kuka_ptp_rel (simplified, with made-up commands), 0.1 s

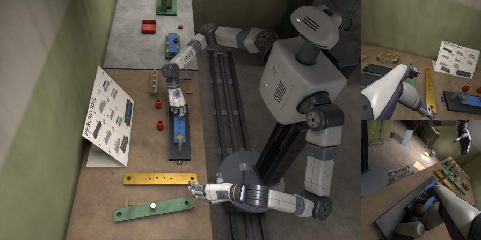R joints 53 57 -68 96 103 -65 -68, 476 -224 72, 0 0 -100, -8 100 0, 39, tips 16 17 125, 24 70 126, 7 71 125, -10 40 66, -22 39 60. L joints 9 39 9 116 72 -70 38, 519 252 229, 7 -77 -64, -100 -9 0, 96, tips 15 12 123, 21 -106 124, 4 -106 125, -13 -107 122, -28 -104 102. Torso joints 732. Base. Camera 788 676 1219, -21 -58 -79, -96 28 4

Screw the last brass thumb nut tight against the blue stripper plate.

R: GRIP(20.6)
R: SET_thumb({thumb_x -0.2, thumb_y 3.5, thumb_z 0.0})
R: SET_index({index_x 0.0, index_y -1.6, index_z 0.0})
R: SET_middle({middle_x 0.0, middle_y -1.0, middle_z 0.1})
